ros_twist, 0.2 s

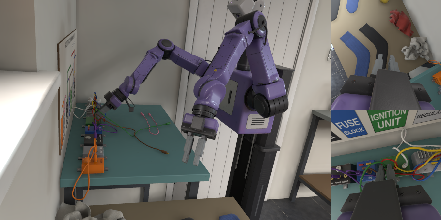R 661 -193 897, 70 -5 -71, -7 -100 0, 10. L 466 445 993, 34 42 -84, 77 -64 -1, 20. Base. Camera 777 1058 1349, -32 -90 -31, -95 30 11

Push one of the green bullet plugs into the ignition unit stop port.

right_twist: {linear: {x: 0.000, y: -0.006, z: -0.021}, angular: {x: 0.00, y: 0.00, z: 0.00}}
right_gripper: {position: 0.000}
left_twist: {linear: {x: 0.000, y: 0.000, z: 0.000}, angular: {x: 0.00, y: 0.00, z: 0.00}}
left_gripper: {position: 0.020}
cmd_vel: {linear: {x: 0.000, y: 0.000}, angular: {z: 0.00}}
